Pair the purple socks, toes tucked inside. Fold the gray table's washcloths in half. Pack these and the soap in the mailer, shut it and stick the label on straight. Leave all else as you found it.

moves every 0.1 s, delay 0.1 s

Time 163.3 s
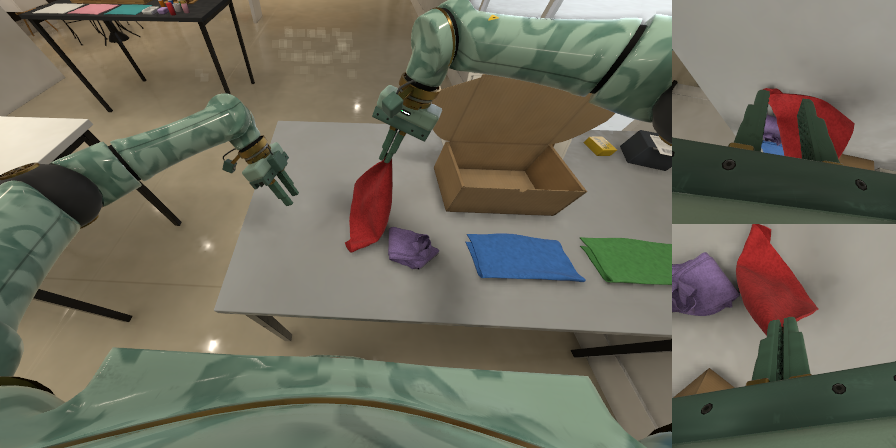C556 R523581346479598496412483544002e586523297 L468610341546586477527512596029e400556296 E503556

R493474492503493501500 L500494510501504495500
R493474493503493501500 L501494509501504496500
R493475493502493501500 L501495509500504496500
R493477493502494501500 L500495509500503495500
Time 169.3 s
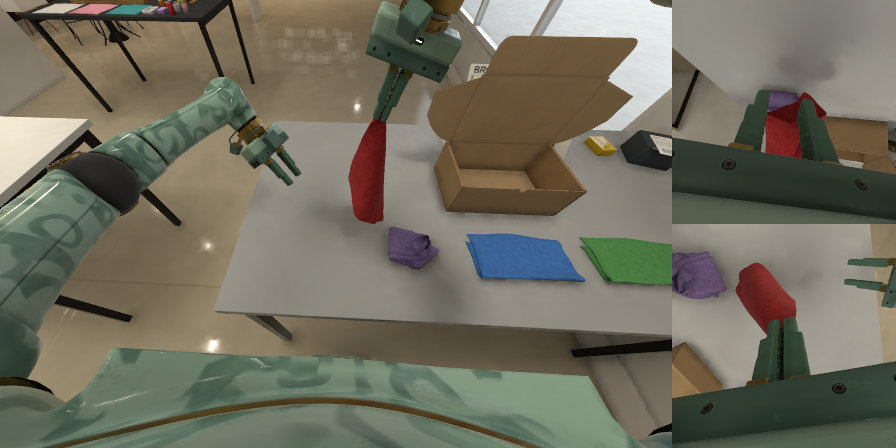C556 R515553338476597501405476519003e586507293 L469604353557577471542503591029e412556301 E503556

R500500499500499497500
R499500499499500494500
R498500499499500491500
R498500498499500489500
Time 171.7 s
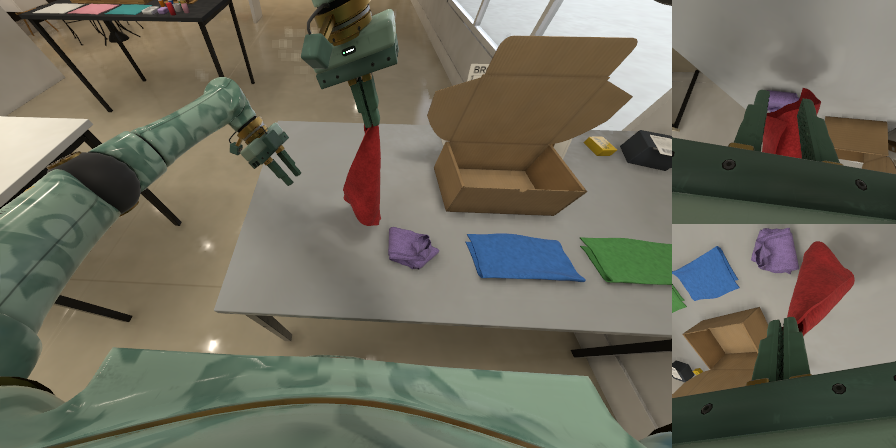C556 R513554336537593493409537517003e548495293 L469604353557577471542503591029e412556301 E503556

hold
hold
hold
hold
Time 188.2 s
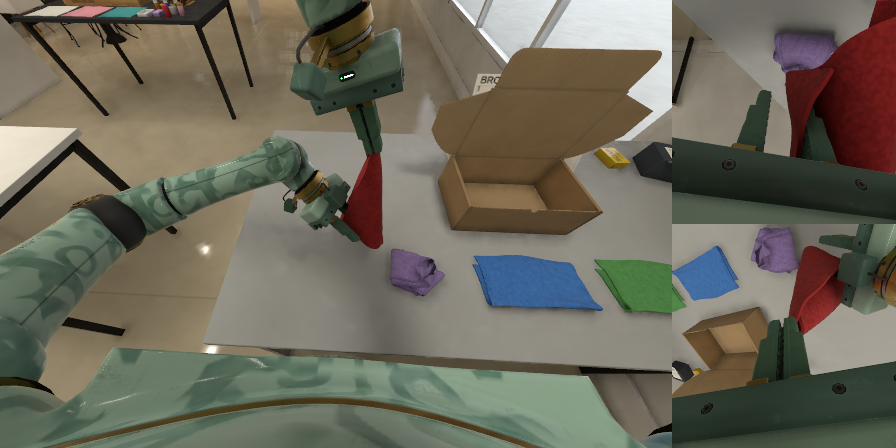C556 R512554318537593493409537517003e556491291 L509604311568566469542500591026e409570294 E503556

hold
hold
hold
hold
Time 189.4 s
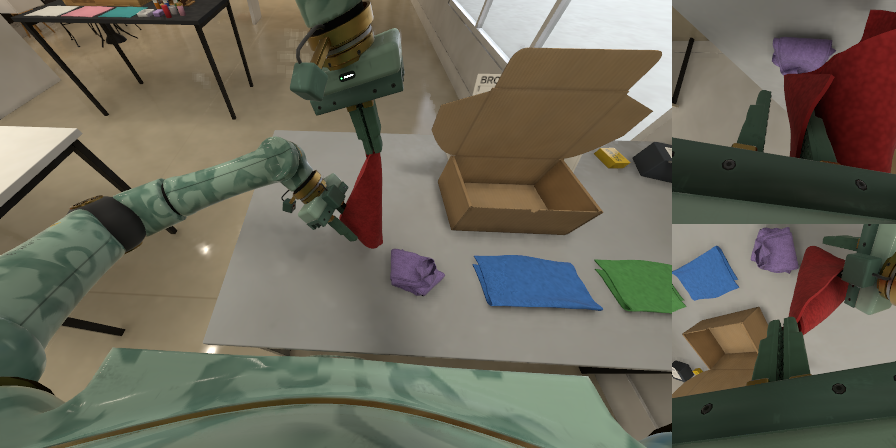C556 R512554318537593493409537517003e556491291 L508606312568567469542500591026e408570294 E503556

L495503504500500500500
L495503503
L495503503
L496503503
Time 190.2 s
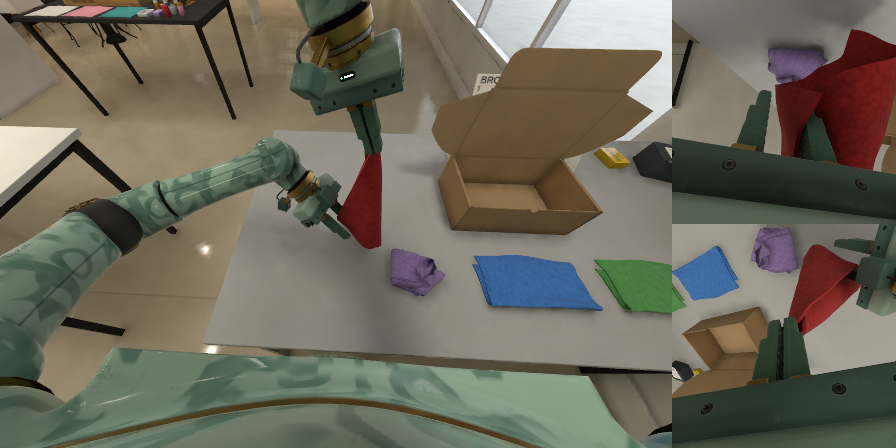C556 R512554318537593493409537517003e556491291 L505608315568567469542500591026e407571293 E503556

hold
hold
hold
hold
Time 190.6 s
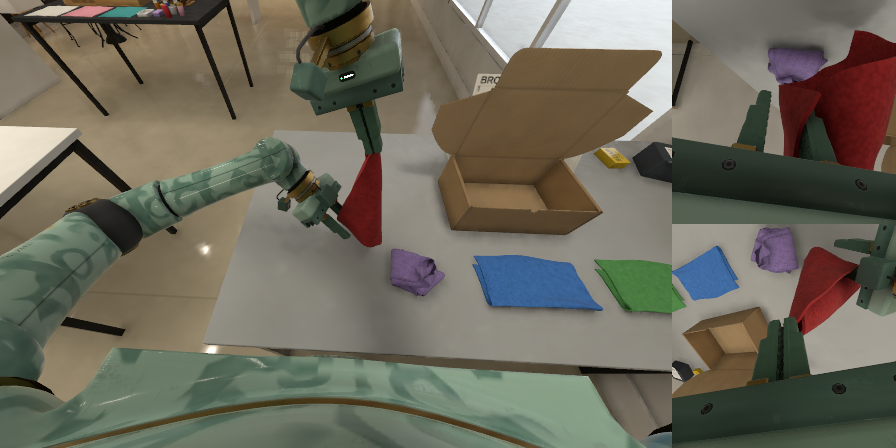C556 R512554318537593493409537517003e556491291 L505608315568567469542500591026e407571293 E503556

L496500503
L493500507500500501500
L492500508
L492500507
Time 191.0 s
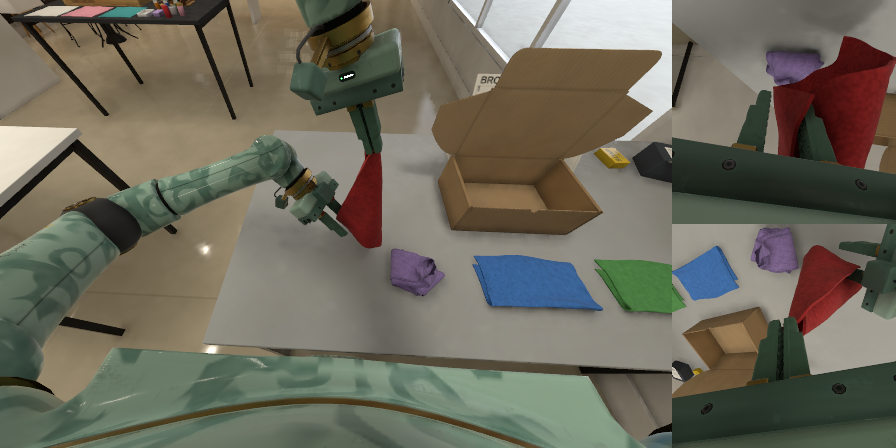C556 R512554318537593493409537517003e556491291 L503608317567567469542500591026e407570293 E503556

L495500505
hold
hold
hold
hold
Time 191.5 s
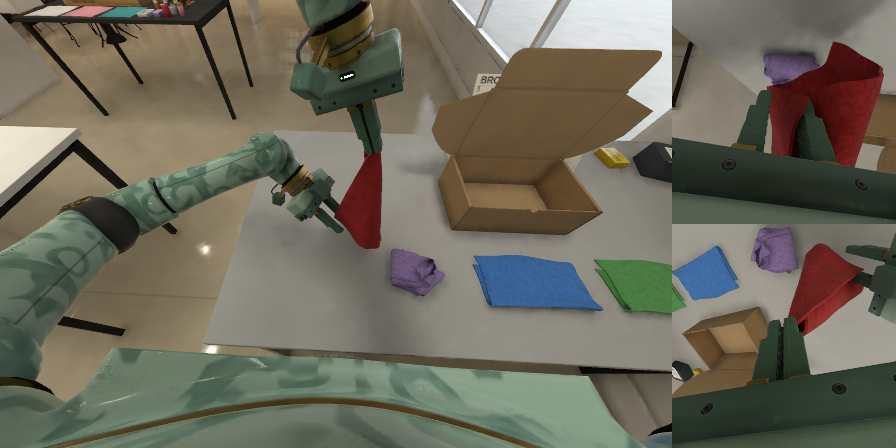C556 R512554318537593493409537517003e556491291 L501608319567567469542500591026e406570293 E503556

hold
hold
hold
L500500499500500500495
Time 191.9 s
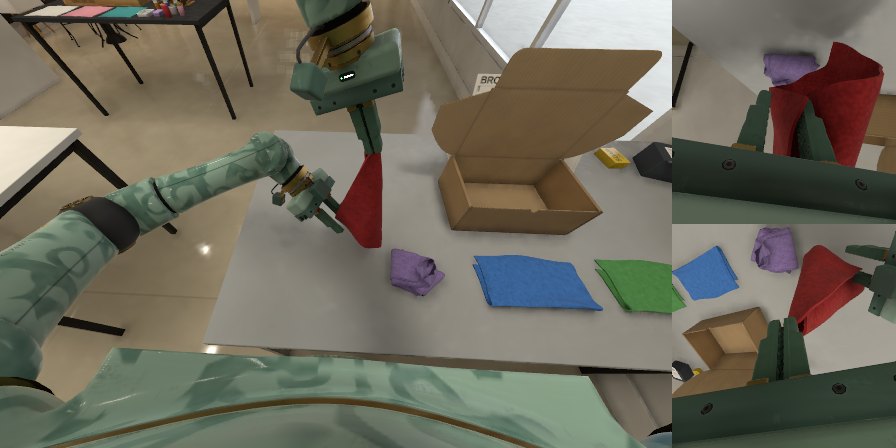C556 R512554318537593493409537517003e556491291 L501608319567567469542500591026e406570293 E503556

L500500499500500500490
hold
L500499499500500500495
hold
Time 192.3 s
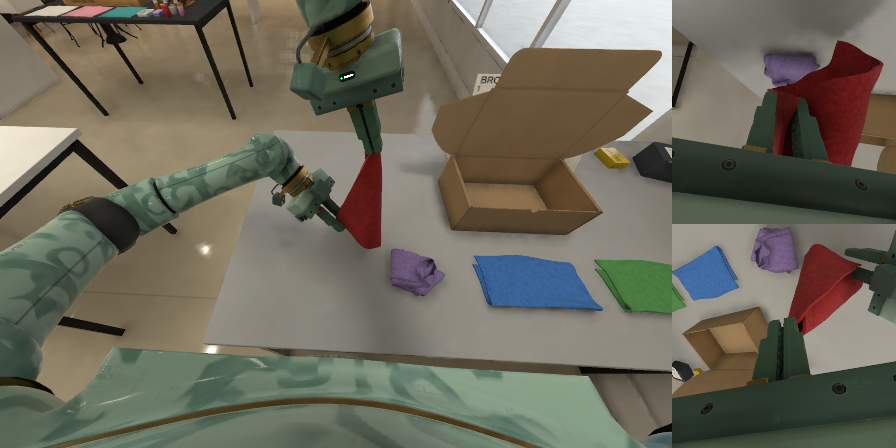C556 R512554318537593493409537517003e556491291 L501608319567567469542500591016e406570293 E503556

L500500500500500500496
L500500500500500499497
L500500499500500499495
hold
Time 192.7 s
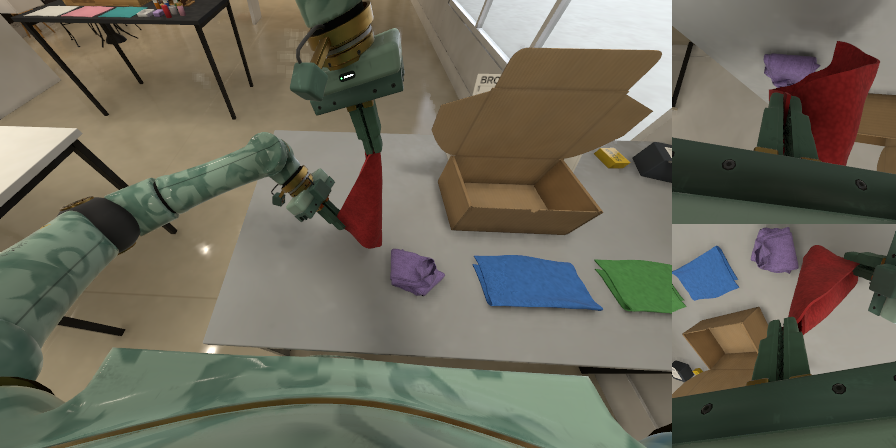C556 R512554318537593493409537517003e556491291 L501608319567567469542500591005e406570293 E503556

hold
hold
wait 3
L501499499
hold
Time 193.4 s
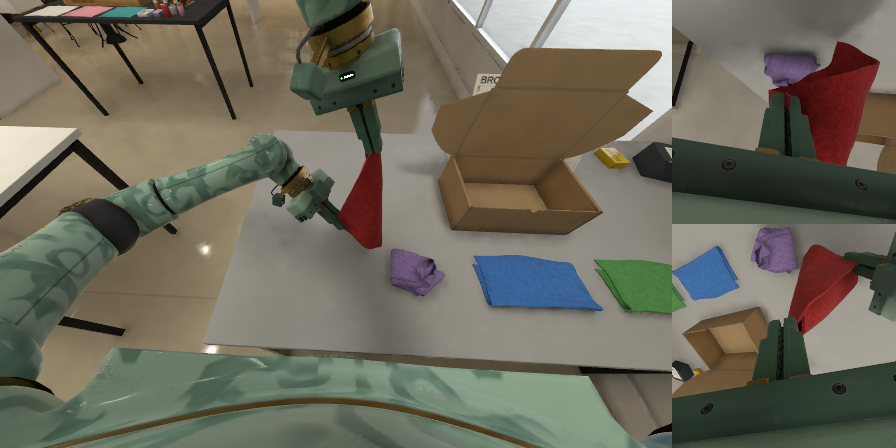C556 R512554318537593493409537517003e556491291 L501608319568567469542500591002e406570293 E503556

hold
hold
hold
hold
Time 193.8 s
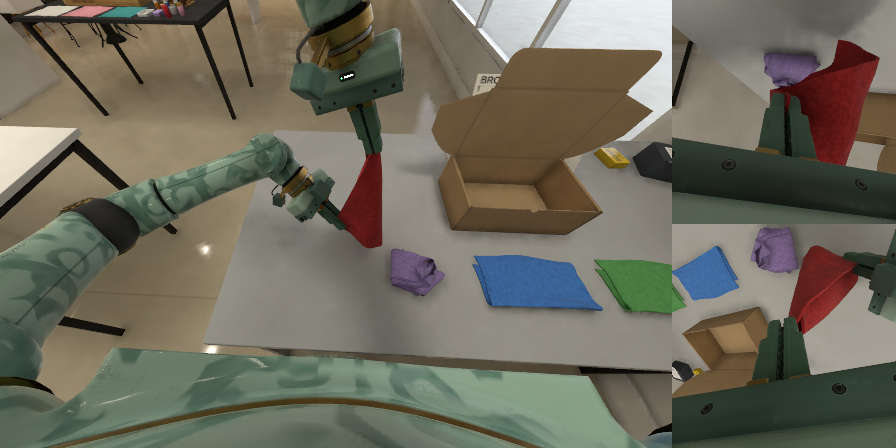C556 R512554318537593493409537517003e556491291 L501608319568567469542500591002e406570293 E503556

hold
hold
L499499500
R501500500501500501500 L495498501500499502500
R502501502501501501500 L491496502501498504500
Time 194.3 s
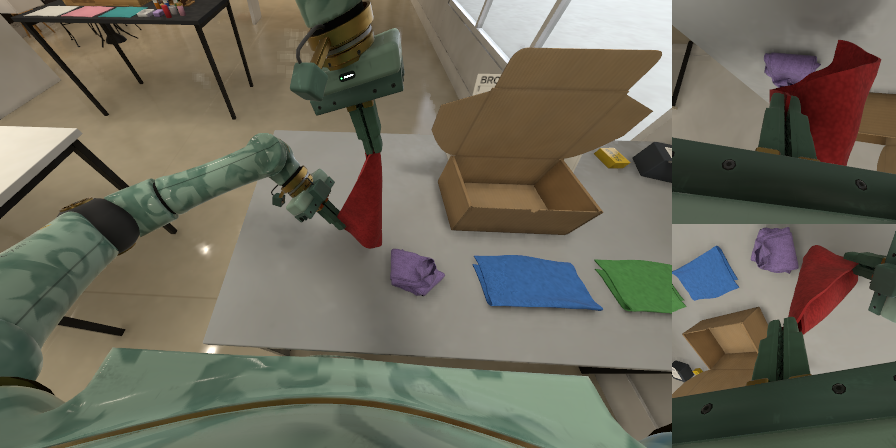C556 R512554318537593493409537517003e556491291 L501608319567567469542500591002e406570293 E503556

R503501502501501502500 L489495503502498506500
R503501503502501502500 L487494504503498507500
R503502504502501502500 L487492505503497507500
R503502504501502503500 L486492505502497507500
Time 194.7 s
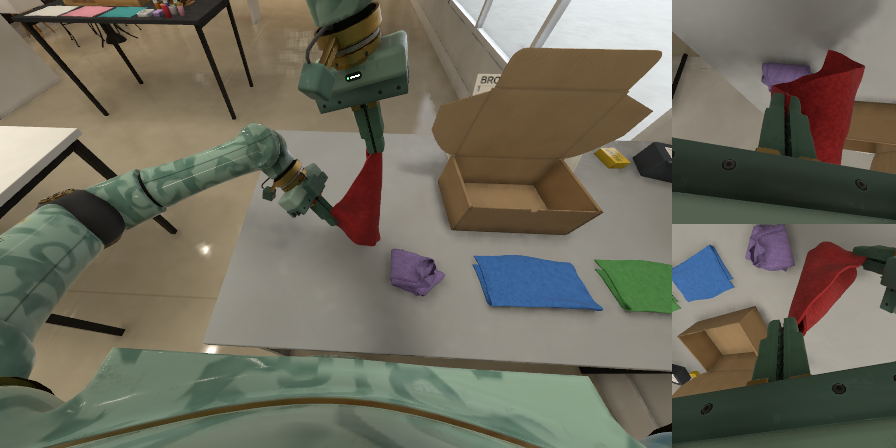C556 R513555320534594495408534519003e559491291 L495606320562574474538500592002e403566293 E503556

R503502505502502503500 L485492506502497508500
R504503506502501503500 L486491507503497508500
R504503506502501503500 L486490508504496509500
R504503507503502504500 L486489508503496509500
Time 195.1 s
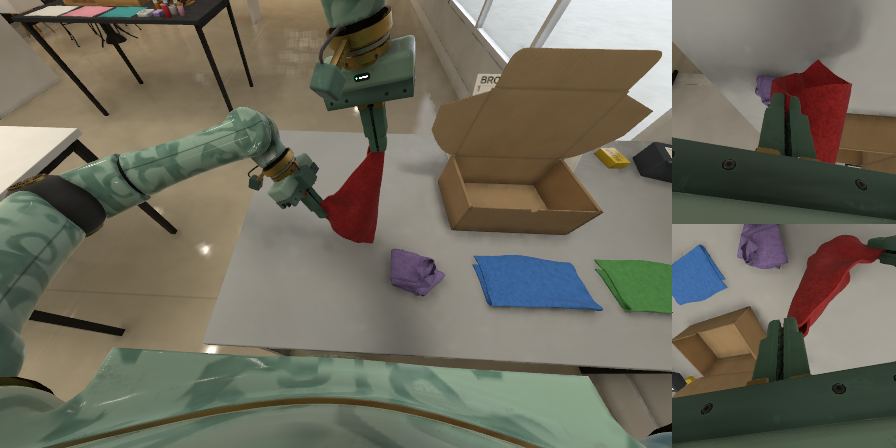C556 R515556322529596496407529522003e563493292 L489602324554582480534501594002e400560294 E503556

R504503508503503504500 L486488508503496510500
R505504508502503504500 L487487509503496510500
R505504509501503504500 L489486510503496510500
R505504510501503504500 L489485511503496511500
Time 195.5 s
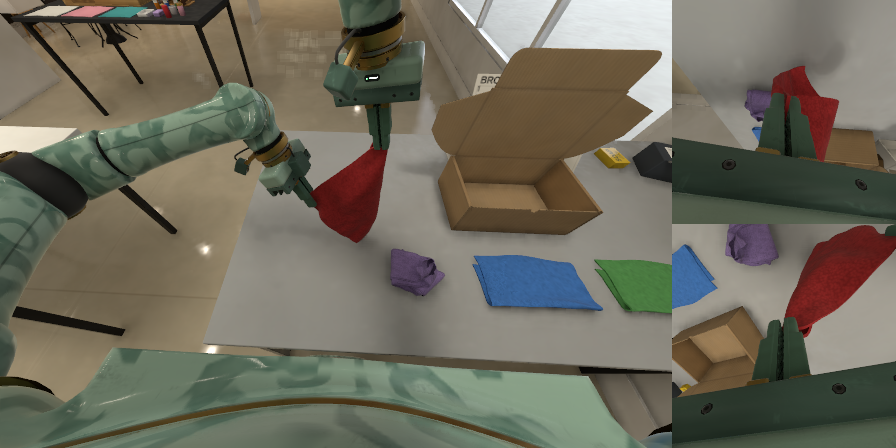C556 R517558326523597499406522527003e567495293 L483597328542590487528501596002e398552296 E503556

R505504511501503504500 L490484512503495511500
R505504512501503505500 L490483512503495511500
R505504512501504505500 L491483512503495511500
R505504512502504505500 L492483513503496511500
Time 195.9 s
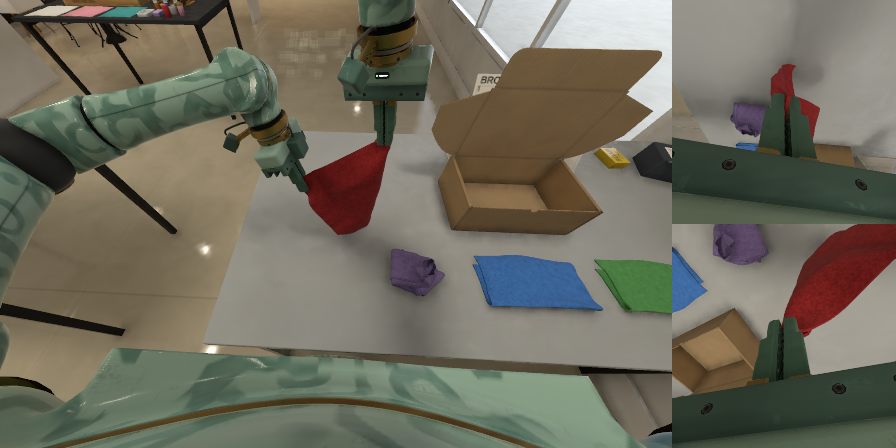C556 R519560331516599499406516531003e571498294 L478590333528596494521500598002e401543300 E503556

R504504512502503504500 L493483513502496511500
R503504512501503504500 L493484513502495510500
R503505512501504504500 L494484513502496510500
R503504512501504504500 L495484512502497510500
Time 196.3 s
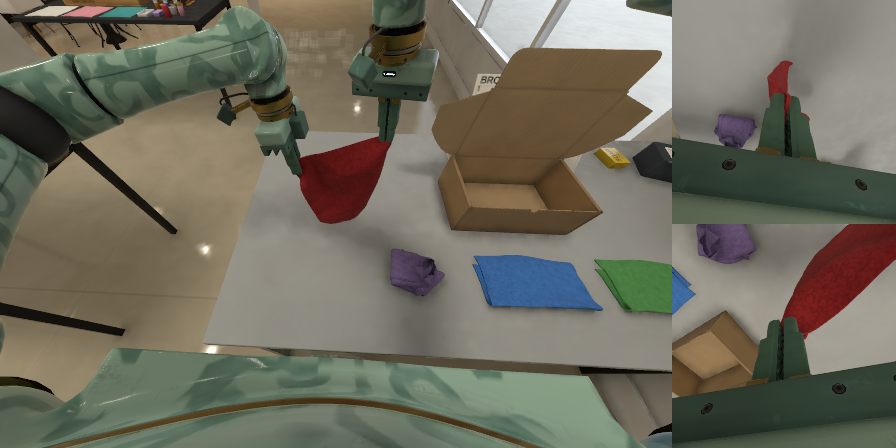C556 R520563337510600499407509537003e574502295 L475582339512599498514500599002e406533303 E503556

R503503511501504504500 L496485511501497509500
R502504510500503503500 L497486510501497508500
R502504510500503503500 L497486510501497507500
R501503509501503502500 L496487510501497507500
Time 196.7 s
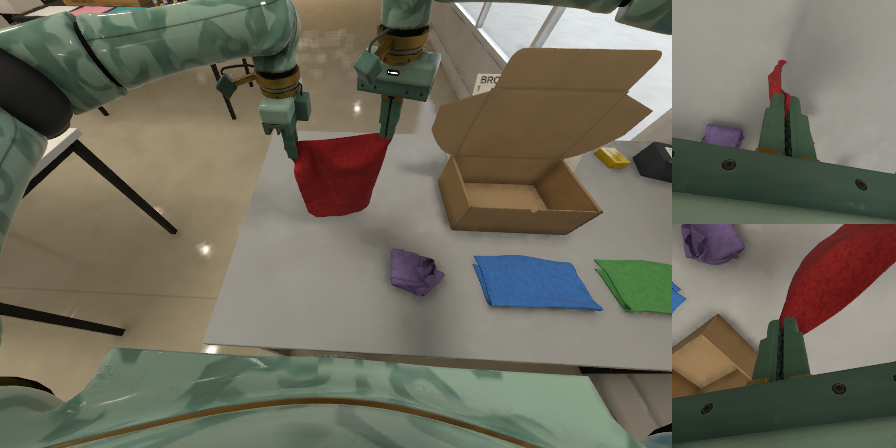C556 R521565342505600499409505541003e575505296 L473576344499600500510500599002e413526305 E503556

R501503509501503502500 L497488509501497507500
R501502508501503502500 L498489508501497506500
R501502507501502502500 L499490507500498505500
R501502506500502502500 L499491506500498505500
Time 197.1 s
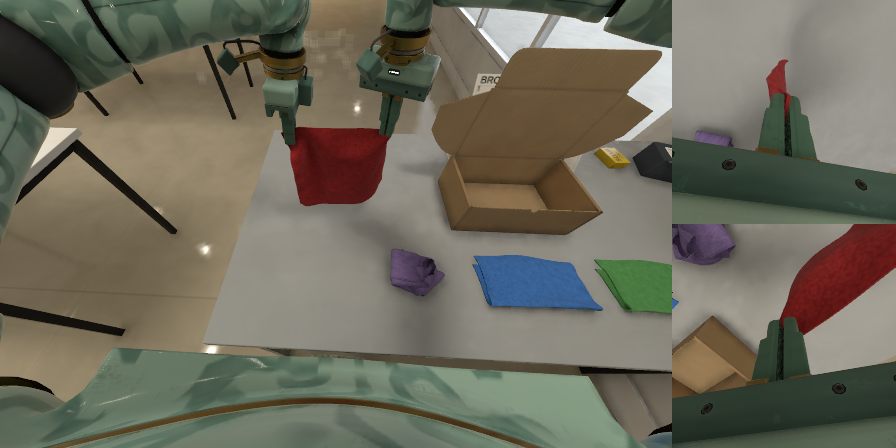C556 R522566346502600500411501545003e574507297 L472571349490599500506500600002e419520306 E503556

R500501503
L500498500
hold
hold
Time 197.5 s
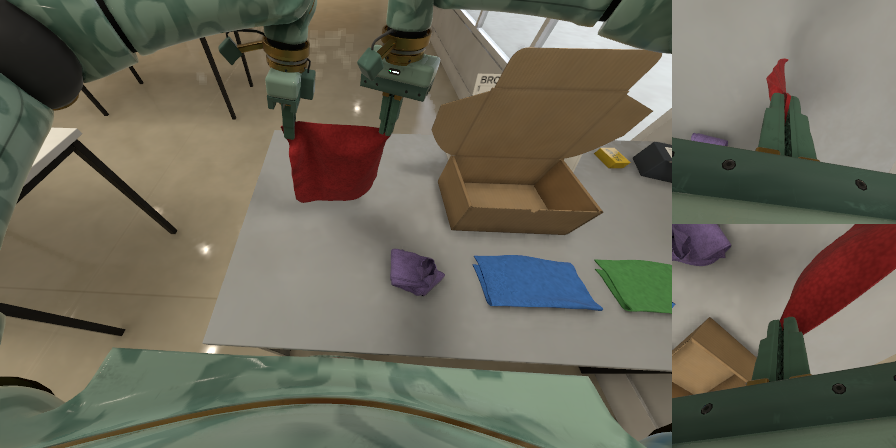C556 R522567347500600500411500546003e574508297 L472569350486599500505500600002e422518306 E503556

hold
hold
hold
hold
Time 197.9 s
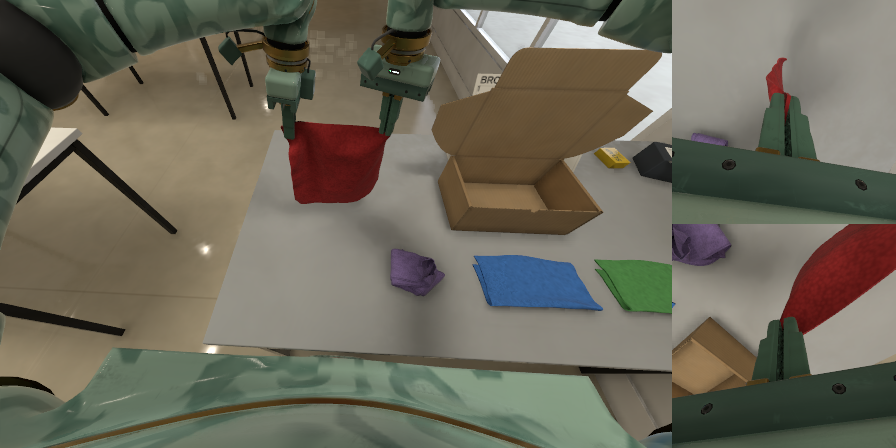C556 R522567347500600500411500546003e574508297 L472569350486599500505500600002e422518306 E503556

hold
hold
hold
hold
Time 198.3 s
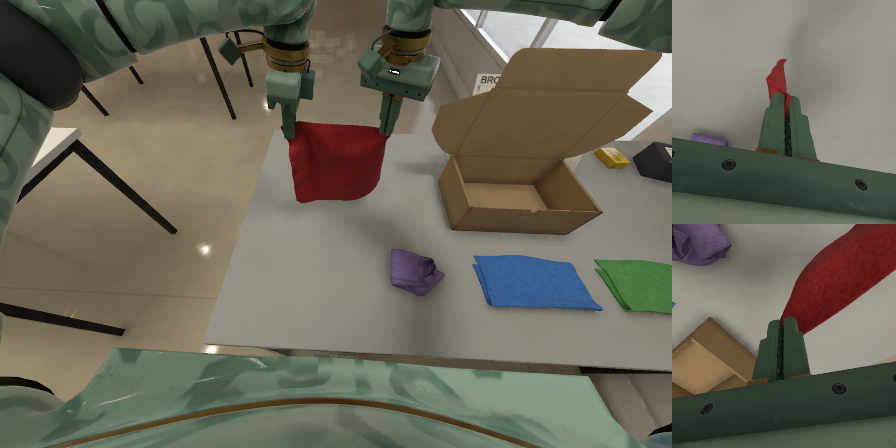C556 R522567347500600500411500546003e574508297 L472569350486599500505500600002e422518306 E503556

hold
hold
hold
hold
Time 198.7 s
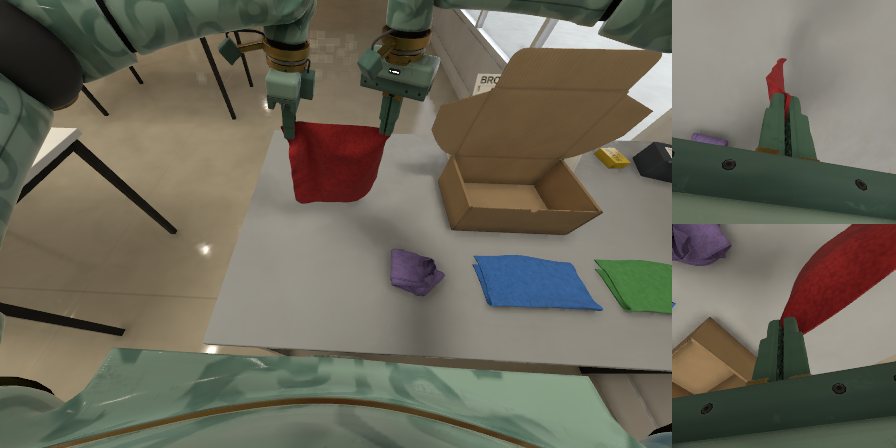C556 R522567347500600500411500546003e574508297 L472569350486599500505500600002e422518306 E503556

hold
hold
hold
hold
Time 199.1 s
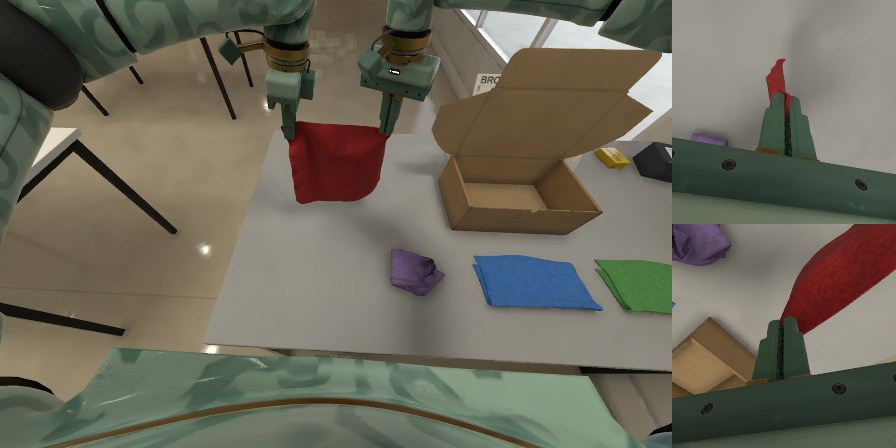C556 R522567347500600500411500546003e574508297 L472569350486599500505500600002e422518306 E503556

hold
hold
hold
hold
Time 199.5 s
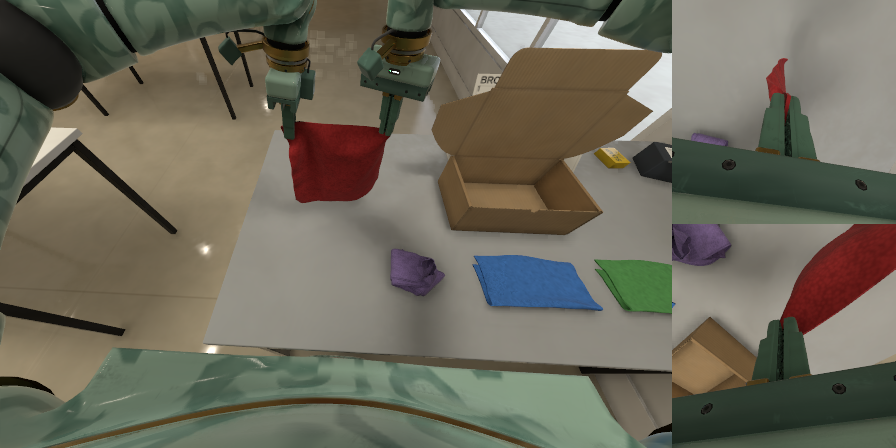C556 R522567347500600500411500546003e574508297 L472569350486599500505500600002e422518306 E503556

hold
hold
hold
hold
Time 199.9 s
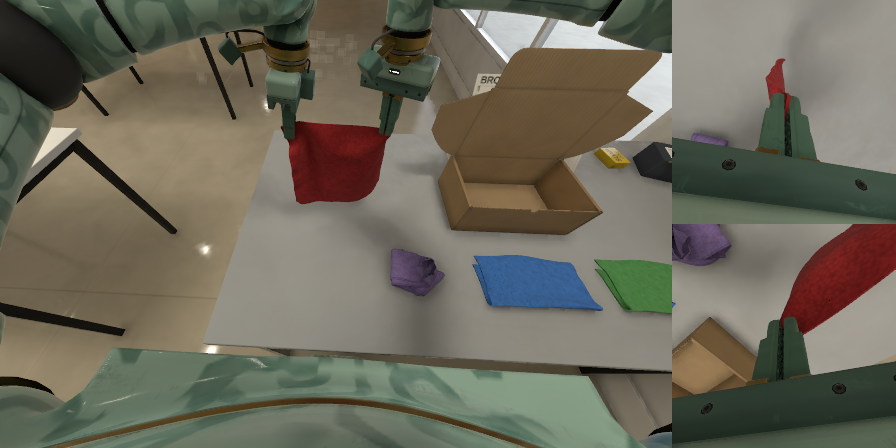C556 R522567347500600500411500546003e574508297 L472569350486599500505500600002e422518306 E503556

hold
hold
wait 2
R500500500500502501500 L500500500
R500500501500504501500 L500500501
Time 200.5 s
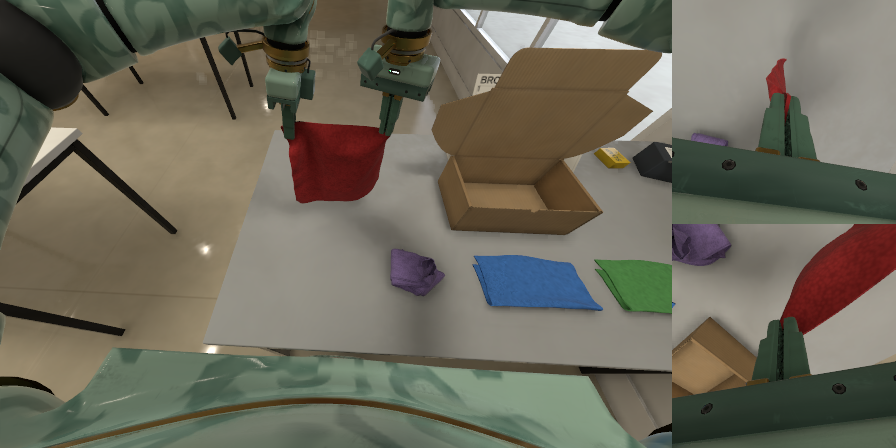C556 R522567347500600500411500546003e574508297 L472569350486599500505500600002e422518306 E503556

R501501502501507500500 L500501502
R500501502501509500500 L500502502
R500502503500511500500 L500502503
R500502503500512500500 L501502504
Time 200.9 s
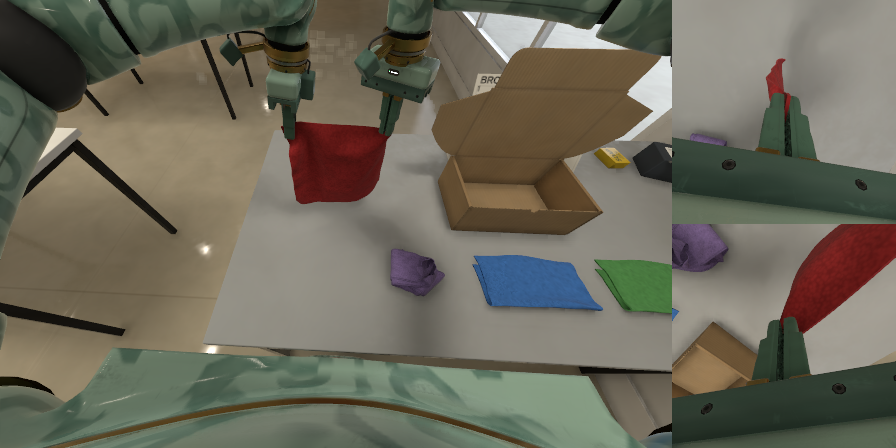C556 R522567348500600500416500555003e574509297 L472570351486599500505500600002e422519306 E503556

R501503504500514500500 L501502504
R501503505500515500500 L500502504
R500503505500516500500 L500503504
R500503505501517500500 L500503505
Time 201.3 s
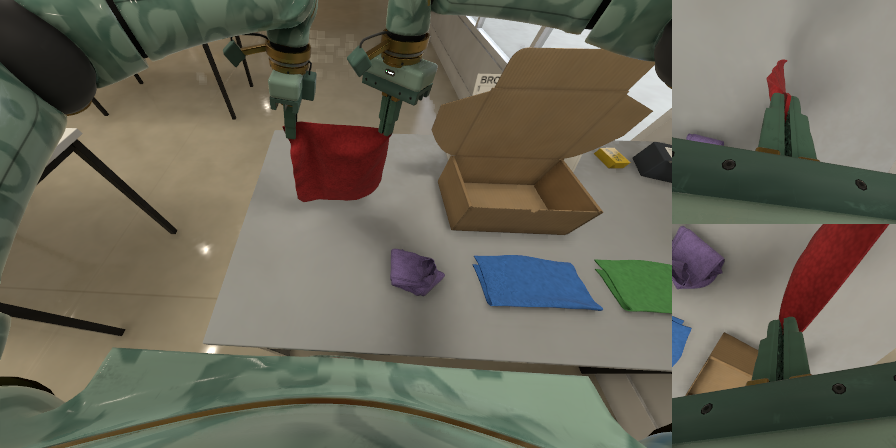C556 R522569350500600500429500571003e573510298 L472571353486599500505500600002e424520307 E503556

R501503505501518500500 L500503505
R501503505500518501500 L501503505
R501503505500518501500 L500503505
R501503505500517500500 L500503505
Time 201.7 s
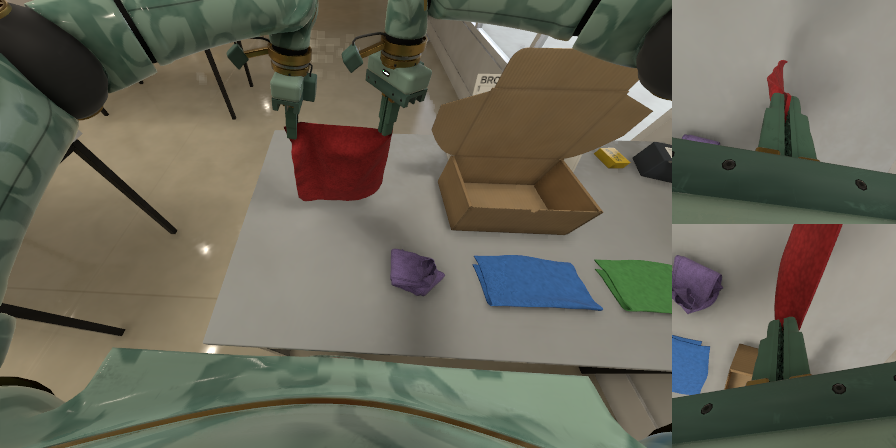C556 R522570353500600500451500587003e572512299 L472573355486599500505501600002e426521307 E503556

R500503505500516500500 L500503505
R500503504500516500500 L500503505
R501502504501515500500 L500503504
R501502504501513500500 L501503503501500500500
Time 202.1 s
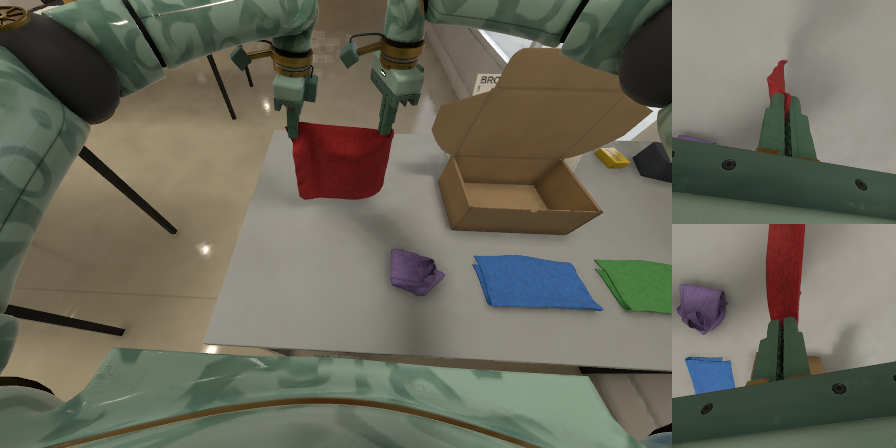C556 R523572355500600500475500597003e570514300 L472574358486599500505501600002e428523308 E503556

R501502503500511500500 L500502503
R500502502500509500500 L500501503
R500501502500507500500
R500500501500505500500 L500500500
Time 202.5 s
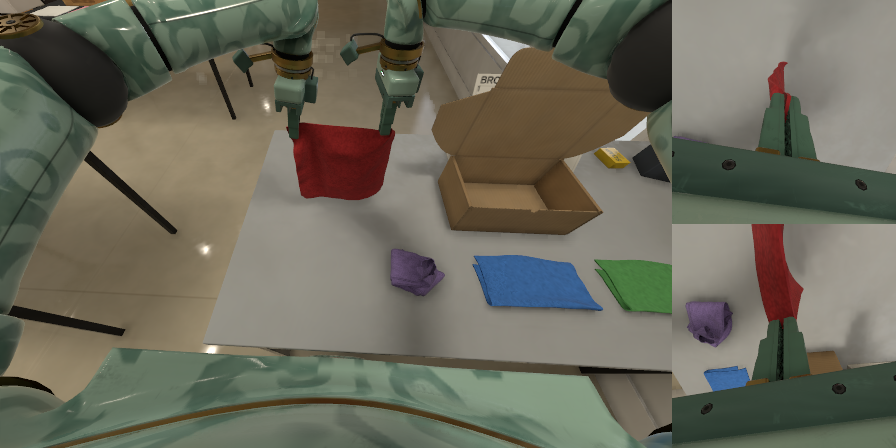C556 R523573357500600500492500600003e569515300 L472576360486599501505500600002e429524308 E503556

L500500500
hold
hold
hold
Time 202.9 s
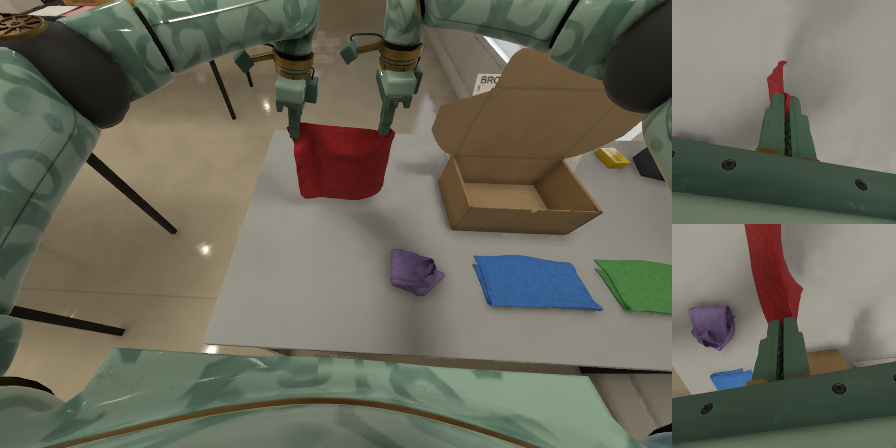C556 R523573357500600500496500600003e568515300 L472576360486599501505500600002e429524308 E503556

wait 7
R500504498 L500504498
R500509497 L500510497
R500512496 L499513495
R500513495 L500513494
